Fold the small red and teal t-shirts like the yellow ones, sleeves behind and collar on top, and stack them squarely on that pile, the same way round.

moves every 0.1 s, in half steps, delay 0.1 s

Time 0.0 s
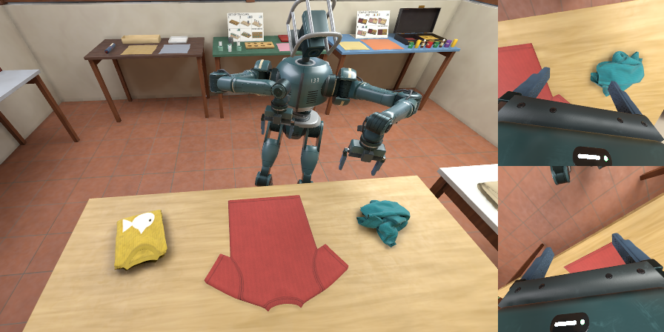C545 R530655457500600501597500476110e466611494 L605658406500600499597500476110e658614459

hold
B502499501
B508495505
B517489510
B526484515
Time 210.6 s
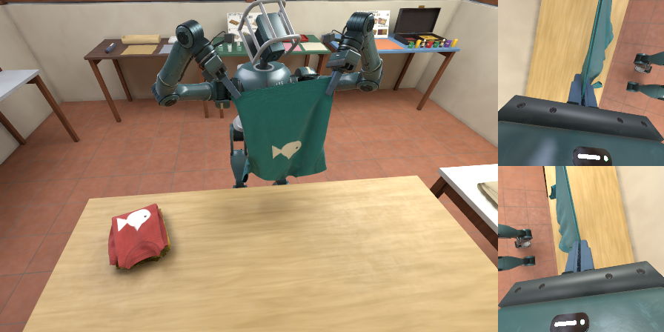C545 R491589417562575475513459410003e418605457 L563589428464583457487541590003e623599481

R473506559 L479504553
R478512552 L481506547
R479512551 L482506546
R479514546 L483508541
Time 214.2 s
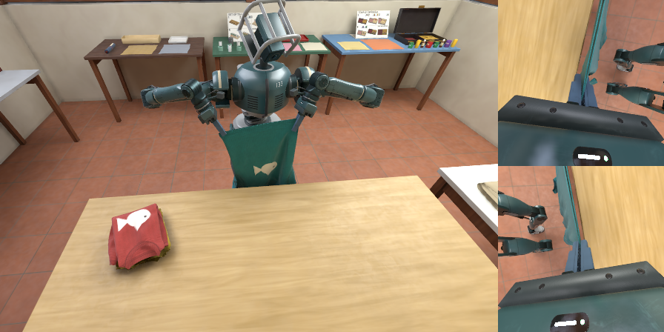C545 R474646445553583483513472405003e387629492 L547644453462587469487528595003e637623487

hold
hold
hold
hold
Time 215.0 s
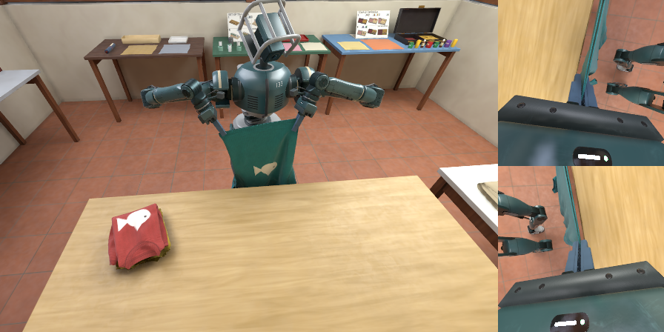C545 R474646445553583483513472405003e387629492 L547644453462587469487528595003e637623487

hold
hold
hold
R500500488502500501500 L505500489502500501500
R504500476503500502500 L507500478
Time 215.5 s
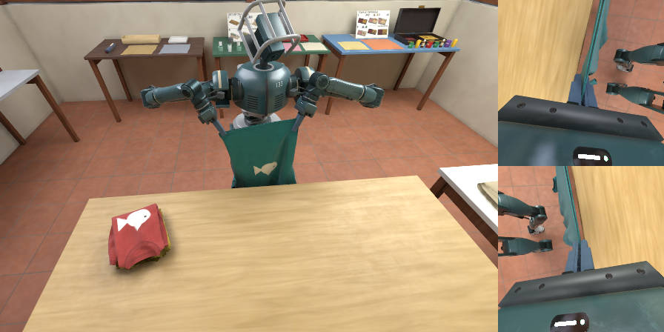C545 R474646444553583483513472405003e387629491 L547644452461587469487528595003e637623487

R508502474503500502500e511496472 L510500473504500501500e500502500
R509500475504500501500 L512500474
R508498477 L513498477503500499500
R510500478502500501500 L514500478504500501500
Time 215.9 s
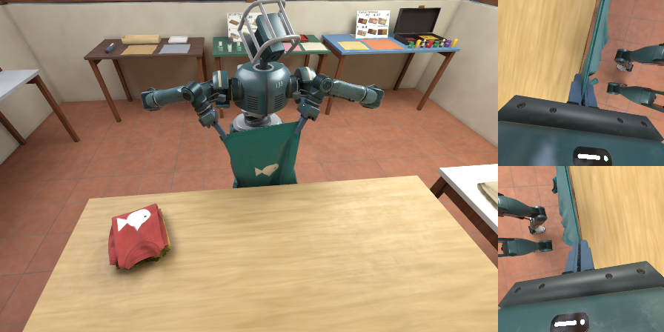C545 R476646439553584485513475404003e389629486 L549644447461588471487526596003e636623487

R513500480502500501500 L515500481
R515500481503502502500 L520500484
R520502484 L524500485502500501500
R524502485502500504500 L529500485
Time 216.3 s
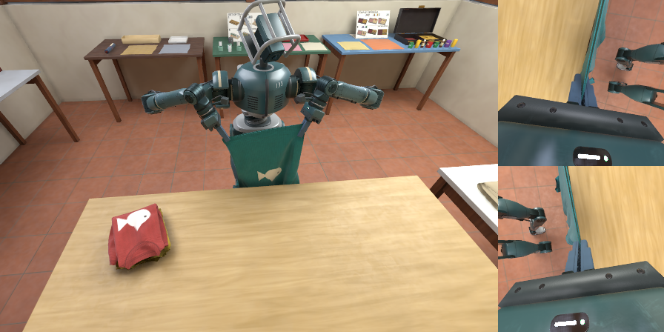C545 R480646435552584487513477404003e393629479 L554644443461588473486523596003e637625488

R530500486 L532500488502500501500
R534500489 L535502490504500501500
R534502489502502501500 L538502489
R537502488503500502500 L539500488
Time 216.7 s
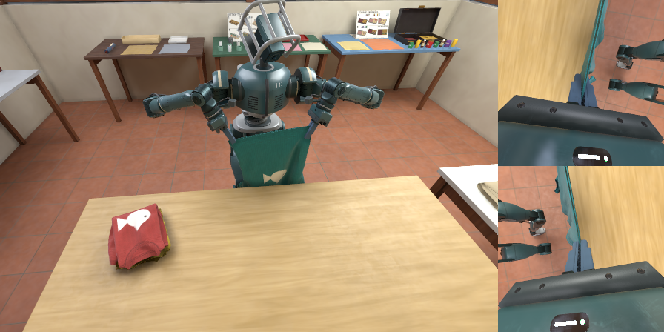C545 R486646432551585488513478403003e397629473 L560645440461589475486521597003e639626491

R538502486502500504500 L539500488502500501500
R535502487 L539502488
R533504486502500501500 L538502486503500502500
R533504483503500502500 L536502485
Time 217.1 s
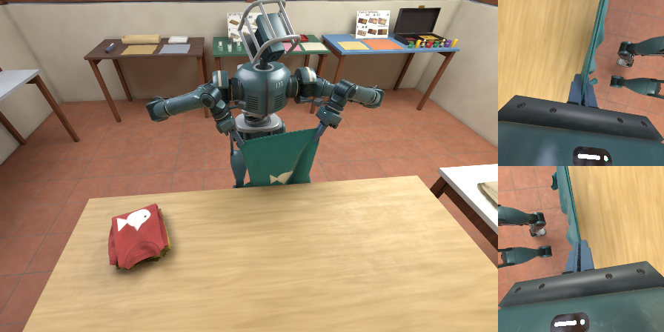C545 R495647429550586489514480403003e404628463 L569645437460589476486520597003e642628495

R532504480 L534504481503500499500
R529504478502502504500 L533504479504502501500
R528506475502502504500 L533506476
R529508474502500504500 L534508474504500501500
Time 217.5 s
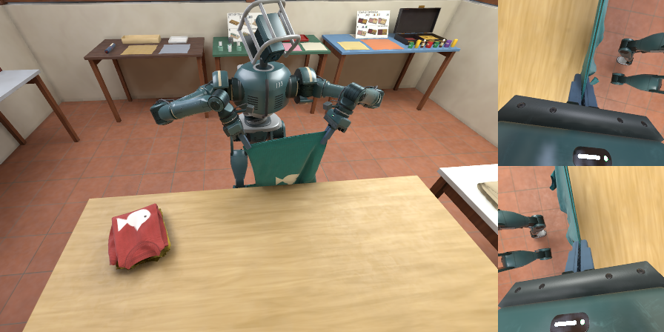C545 R502648425548587491513482402003e412628457 L576646433460589478487518598003e643629496

R528510473503500502500 L532508473
R527510470505502503500 L531508470503500499500
R528510468 L533510469504500501500
R527510470502500504500 L530510469
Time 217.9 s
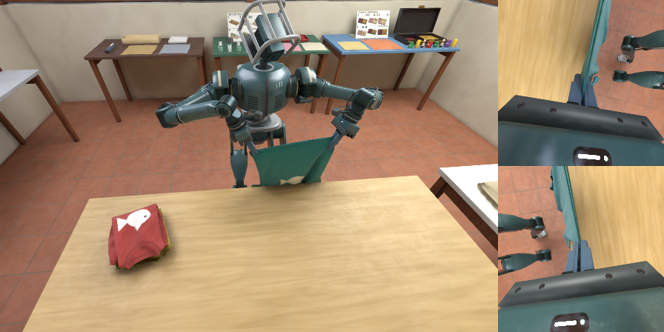C545 R508650418546588493513485402003e419628451 L582649426460590481486515598003e642630495

R515508481 L519506482
hold
hold
hold
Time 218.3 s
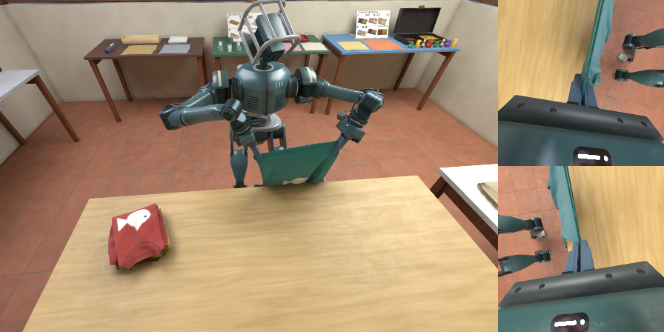C545 R510651416545589494514486402003e422628450 L585649424460590481486514598003e641630494

R498500499
hold
hold
hold
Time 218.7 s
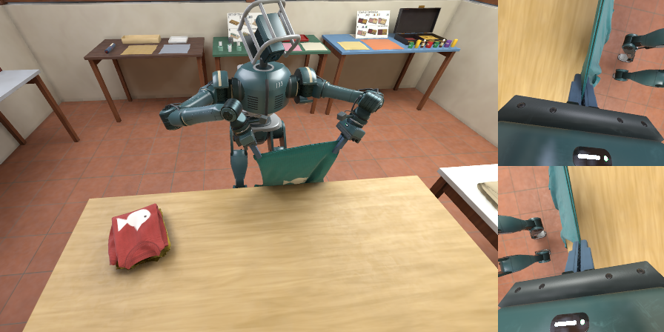C545 R510651416545589494514486402003e422628450 L585649424460590481486514598003e641630494

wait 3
R500508481502500501500 L505508482502500501500
R503518463503500502500 L507516464504500501500e485498478
R504522454505500503500 L508522455
R504522457 L508520455503500499500
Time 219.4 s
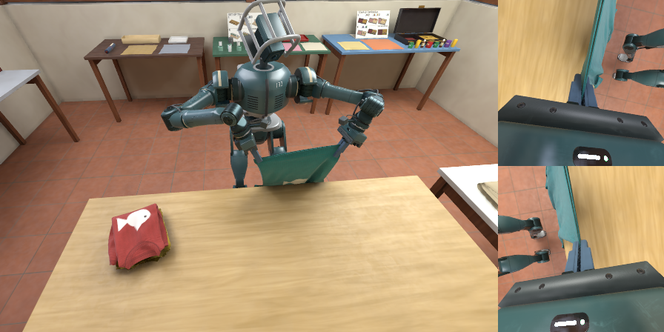C545 R511654410545589496514488402003e425629448 L586652418460590483487512598003e639630490

R504522457503502502500 L509520458503500499500
R504522454503502502500 L507520457504500501500
R504522454503500502500 L508520455
R502522456502500504500 L510520456503498499500
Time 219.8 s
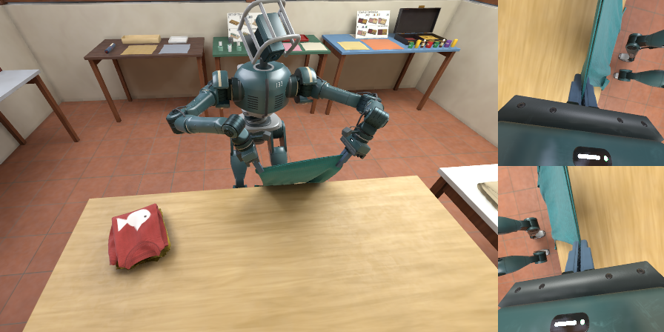C545 R512658401544590497514490401003e429630446 L587656410460591486487509599003e635631485

R502522456502500504500 L509520458503498499500
R503520459503500502500 L507518459503500499500
R500514474 L506512473
hold
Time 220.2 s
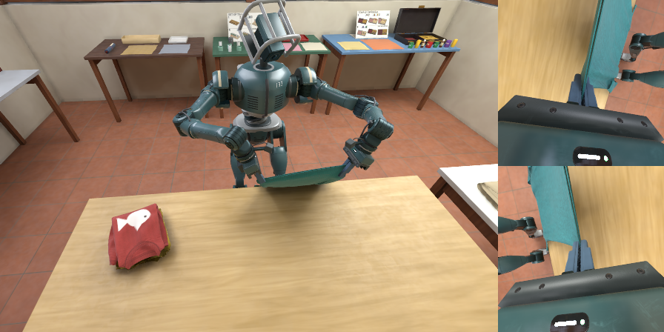C545 R513662393543590500514493401003e436631443 L588660401460591488486507599003e629631478

L503498499500500500500
hold
hold
hold
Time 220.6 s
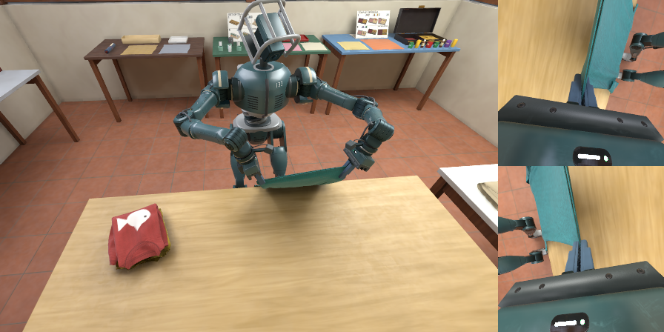C545 R513662392543590499514493401003e437631443 L588661401461591488487507599003e628631477

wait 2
R497500501 L502498501 B501500500
R495500504 L501498506 B502501500
R496500507 L500500507 B503501500
R495502508 L500500507 B504501500
R492502509 L499498509 B505501500
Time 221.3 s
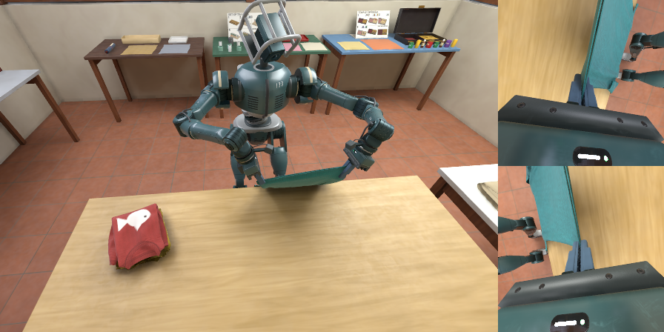C545 R513662393543590499514493401003e436631442 L588661401461591488487507599003e630631477

R492502509 L497498512 B506502500
R492500512 L496498514 B507502500
R492500516 L497500515 B508502500
R491502518 L496500517 B509502500
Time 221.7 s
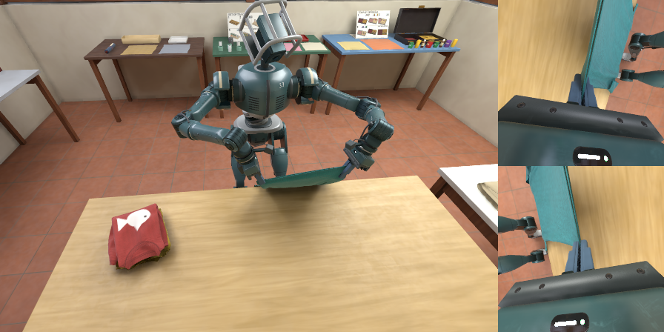C545 R513662392543590499514492401003e435631441 L588661401461591488487507599003e632632476

R490502519 L495498518 B510502500
R490500519 L494498520 B511503500
R488500521 L493500522 B511503500
R487502523 L492500523 B512503500
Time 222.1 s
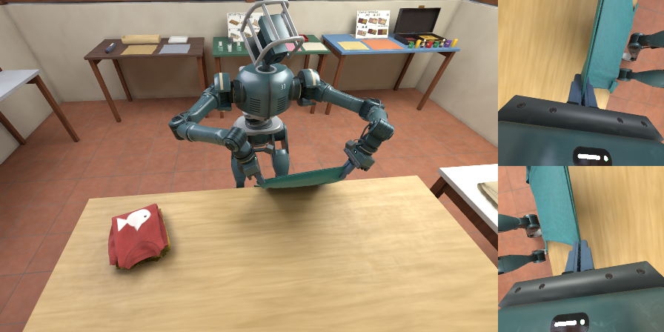C545 R513662392543590499514492401003e433632437 L588661401461591488486508599003e637632474

R486500525 L492498526 B513503500
R486500525 L492498526 B513504500
R487502527 L491500528 B513504500
R486500529 L490498529 B514504500
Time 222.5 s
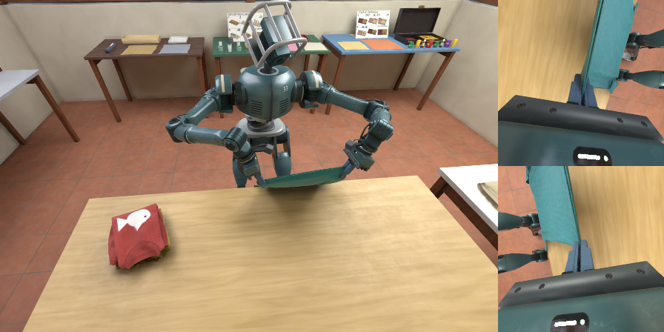C545 R513662392543590499514493401003e431633434 L588661401461591488486507599003e642633472

R486500529 L489498528 B515504499
R486502529 L490498529 B516504499
R485502531 L489498531 B516504500
R485500531 L489498531 B516504500
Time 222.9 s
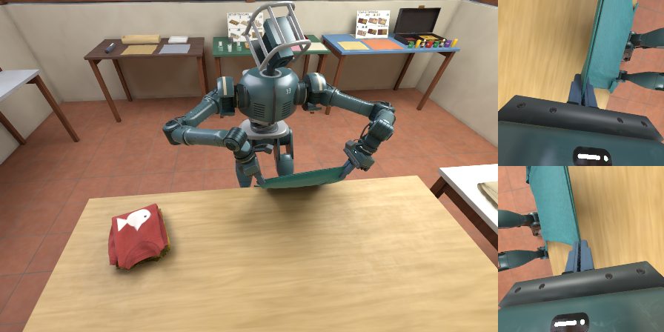C545 R513662392543590499514493401003e428633430 L588661401461591488487508599003e647633469

R484500532 L489500531 B516504500
R484502532 L489500531 B516504500
R485502531 L491498532 B516504500
R486500532e477492516 L490498534e513490520 B516504500
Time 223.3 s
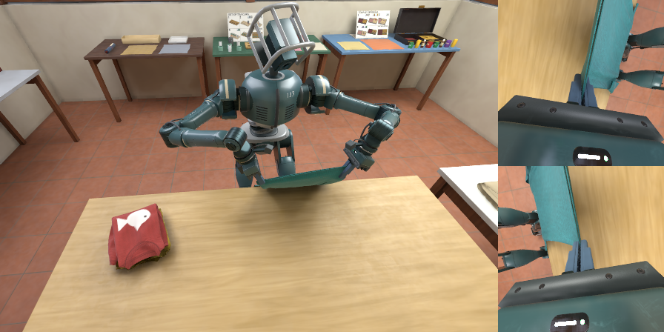C545 R513662393543590499514493401003e426634428 L588661401461591488487507599003e651634466

R485500533 L488498533e511490519 B517504500
R484500532 L488498533e507496514 B517504500
R485500531 L489500531e507500514 B516504500
R485500531 L489500531 B515504500
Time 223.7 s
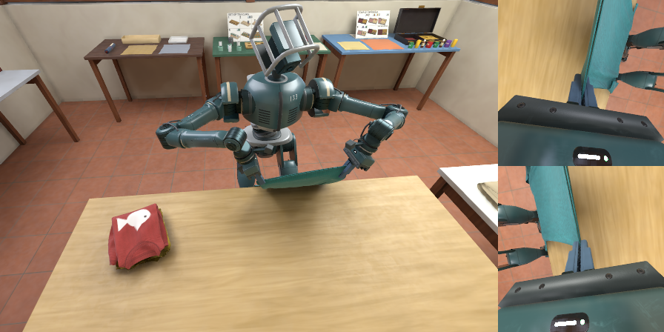C545 R513662392543590499514493401003e424633424 L588661401461591488487507599003e656632463

R486500532 L489498531 B515504500
R486502532 L490496529 B515504500
R486502529 L491498528 B515504500
R487500527 L491498528 B515504500
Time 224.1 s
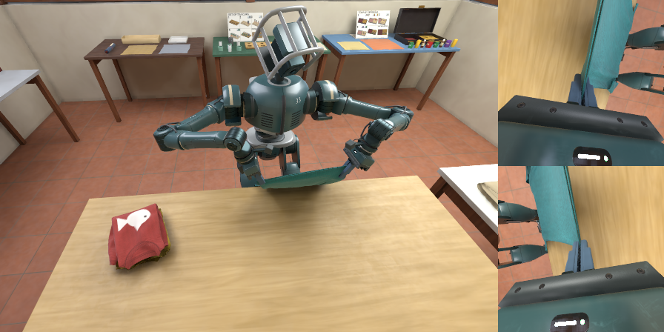C545 R513662393543590499514493401003e423633421 L588661401461591488487507599003e661632458

R485500526 L491498528 B514504500
R488500526 L490498527 B513503500
R488500526 L491498525 B512503499
R487500523 L492498523 B512503499
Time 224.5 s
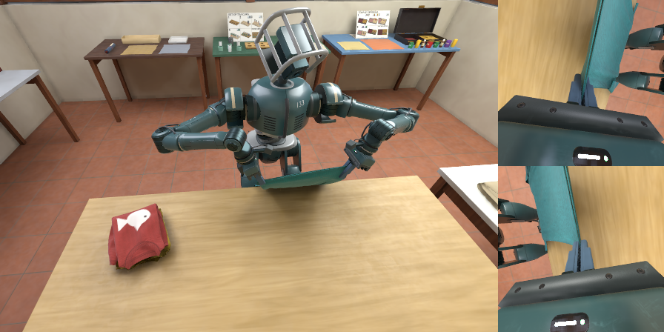C545 R513662393543590499514493401003e422633418 L588661401461591488487508599003e664632455

R488500521 L493500522 B511503500
R491502521 L494500520 B510503501
R490502519 L494498520 B509502500
R491500518 L493498517 B509502500
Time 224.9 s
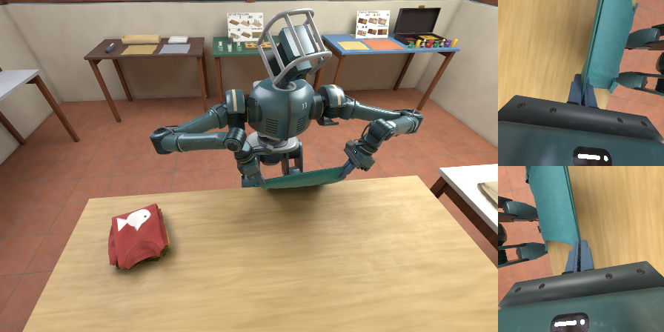C545 R513662393543590499514493401003e422633417 L588661401461591488487507599003e666632453

R490500515 L495498516 B508502500
R491500513 L497498512 B507502500
R492500512 L498498511 B506501500
R493502510 L498498511 B505501500
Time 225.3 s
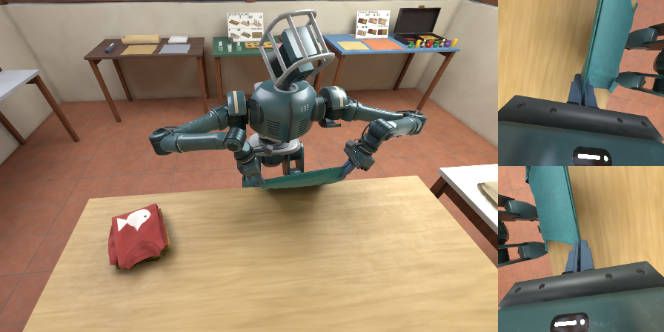C545 R513662393543590499514493401003e421633416 L588661401460591488487507599003e668632450

R496502507 L497498508 B504501500
R497500505 L498498506
R497500505 B501501500
hold
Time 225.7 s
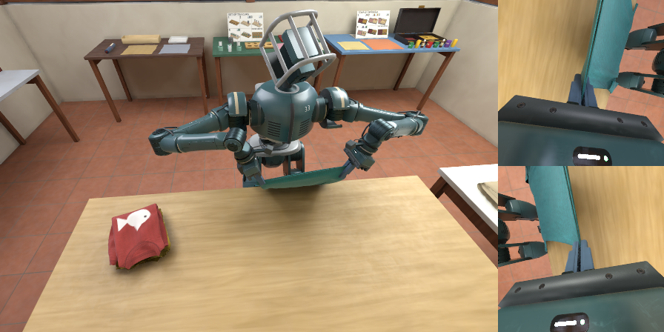C545 R513662392543590500514493401003e421633415 L588661401460591488487507599003e668632449

R497500501
hold
hold
hold
R500500500500500500500 L500500500
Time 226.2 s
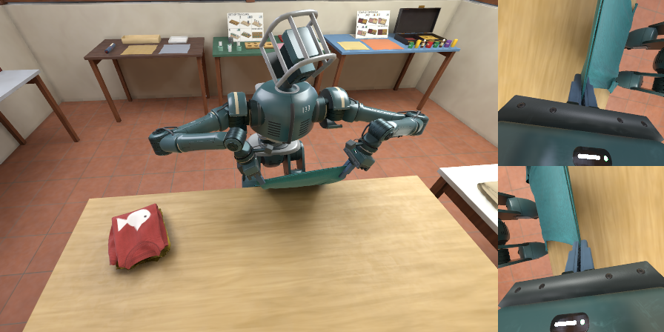C545 R513662393543590499514493401003e421633415 L588661401460591488487507599003e669632449

hold
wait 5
R501520477503500502500 L505518477504500501500
R506538454507500504500 L510536456508500498500
R507546445511500505500 L511546447510500499500
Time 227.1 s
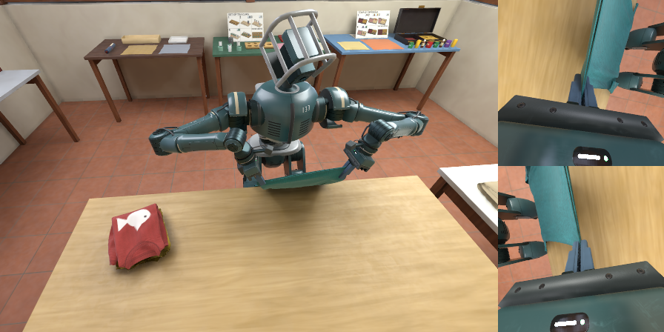C545 R514665390543590501514494401003e423634413 L589663398461591490487505599003e667634446

R506544447511500505500 L511544447510500499500
R505544448508500505500 L510542452510500499500
R504544450508500505500 L510544452508500498500
R505544453508500505500 L510544452508498498500
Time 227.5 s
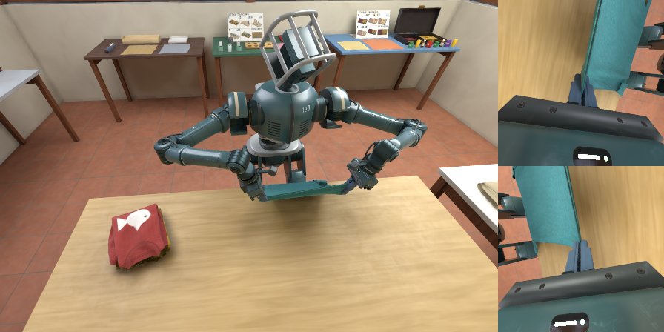C545 R516674378540591508514502401003e429639407 L590673387461592497487498599003e664638439

R505542453508500505500 L509542453510498499500
R506542454508500505500 L508542455510500499500
R505544456508500505500 L508542455508500498500
R504546457507500507500 L509542458508500498500
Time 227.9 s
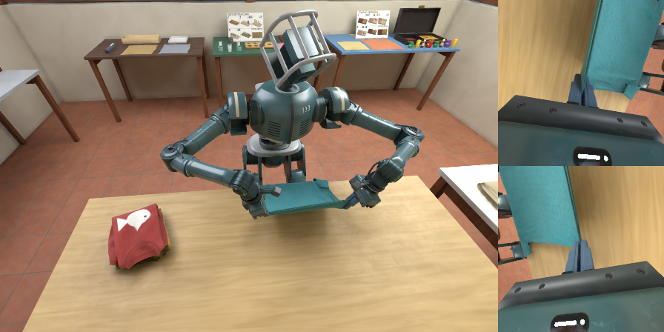C545 R517683368538592514514509401003e436642401 L592682377462592504487491599003e659641432

R504544457507500507500 L507542459508500498500
R504542457508500505500 L507542459510500499500
R503540459508500505500 L507540459510500499500
R503538463508500505500 L505536463508500498500
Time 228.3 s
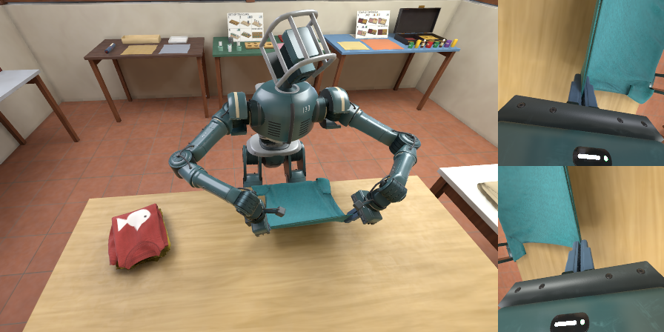C545 R518691360534592519514515402003e442645397 L593690369463592509487485598003e654644427

R503534466508500505500 L506532466508500498500
R503530466507500504500 L506528466508500498500
R502526468507498504500 L508526467507500500500
R503524471507498504500 L505522470507500500500
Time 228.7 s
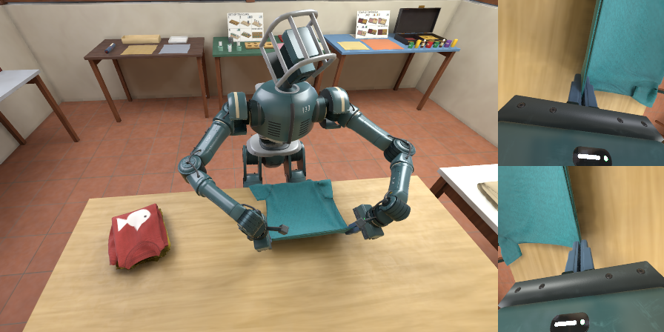C545 R519699352531591525514522403003e453647392 L594698360464592516487478597003e645647419

R503522471507500504500 L505520470506500499500
R503520471506500506500 L505518470507500497500
R503518473506500506500 L506518473508502498500
R502516475507498504500 L505514474507502500500
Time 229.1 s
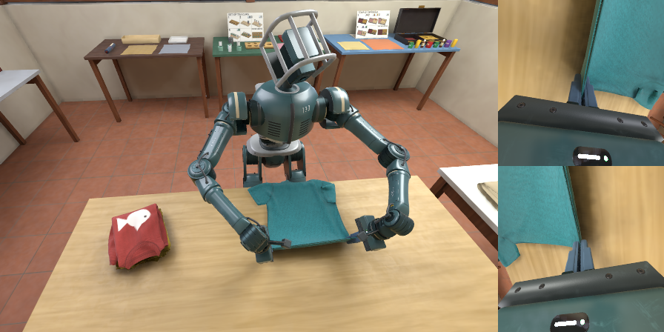C545 R520704345529591530513527405003e462648389 L595702354465591521487472595003e636648413

R501512477505498503500 L505512477506500499500
R500506486503500502500
L502502497501500498500
hold
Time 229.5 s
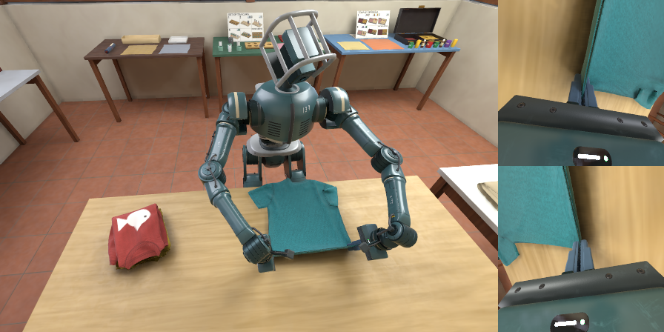C545 R521706341527590533513531406003e469648388 L596705350465590525487469594003e631648410

hold
hold
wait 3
R500506500501500503510
R501510498501500503513
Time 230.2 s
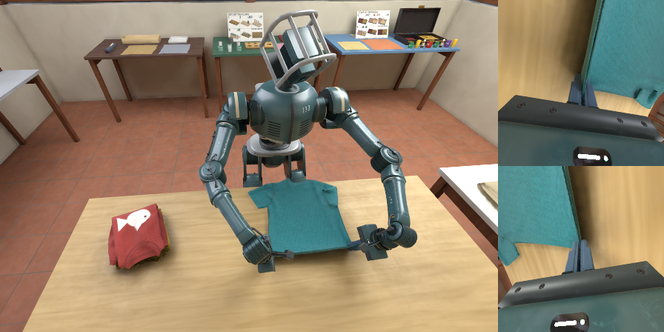C545 R521706342527590533513531406003e469648388 L596705350466591525487469594003e631648410

R501508498500500500500
R501504498500500500506
R499498497
R498494496500500500504
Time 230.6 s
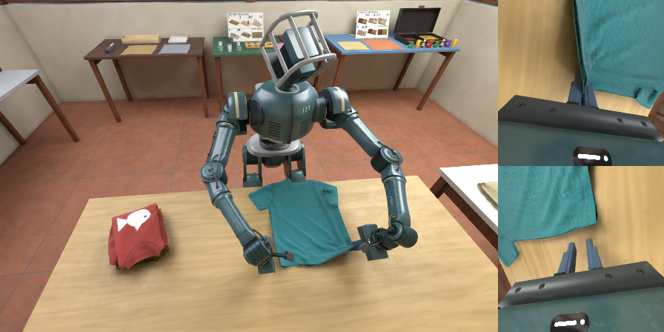C545 R521707341526590534513531406020e470648387 L596705350466591525487469594003e631648410

R497490498
R495484497
R496474499494500498500
R496466499489500498506
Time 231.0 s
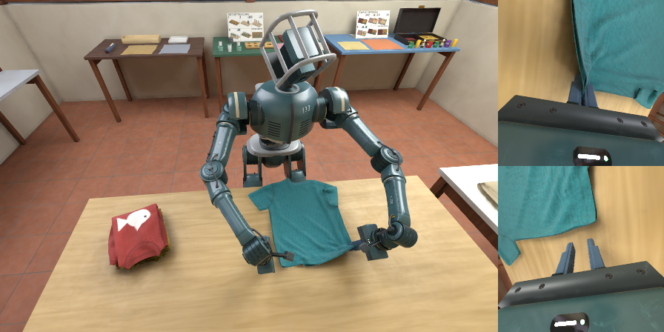C545 R520704340527591533513531406024e468647388 L596705350465591525487469594003e631648410

R494456501487500498500
R498450506487500498500
R506456530489496495500
R519468555490494493504
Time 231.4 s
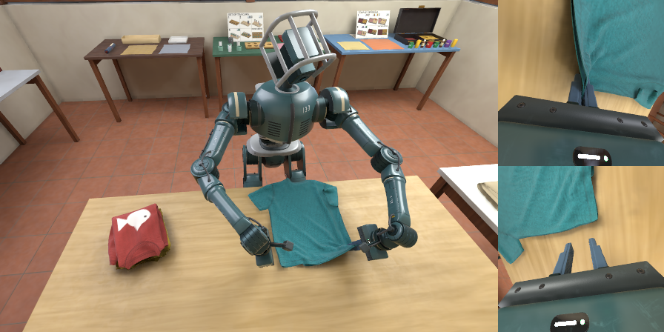C545 R519696341528593525513522403030e461644389 L596705350465591525487469594003e631648410

R525476567491494492500e450494518
R527478568491494492500
R528480566491492492500
R531484566491492492504
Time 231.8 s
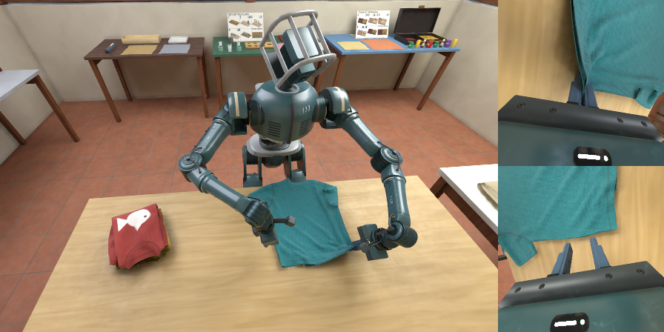C545 R525689356532593518519512403034e448642394 L596705350465590525487469594003e631648410

R535488564491494492500
R536490562491494492500
R537492560491492492500
R540494560493492493500
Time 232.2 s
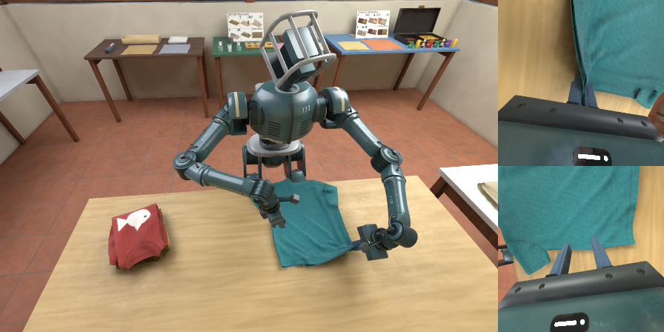C545 R533686370537592513525503403038e445643395 L596705350465591525487469594003e631648410

R543498559496494495500
R544502557501494496500
R545504556502494497500
R546504557502496497503
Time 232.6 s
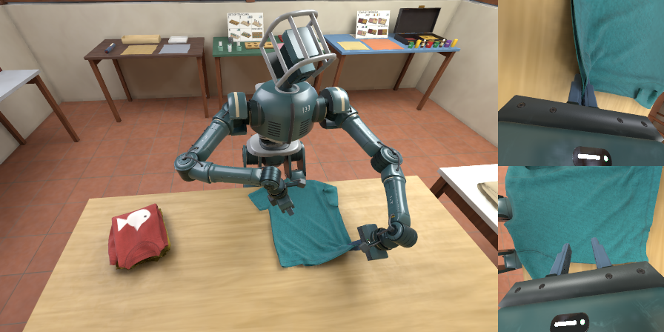C545 R542686383540591513530500405038e449645394 L596705350466591525487469594003e631648410

R549506556502496497500
R552508556501494496500
R553510554501494496500
R555510555502494497500
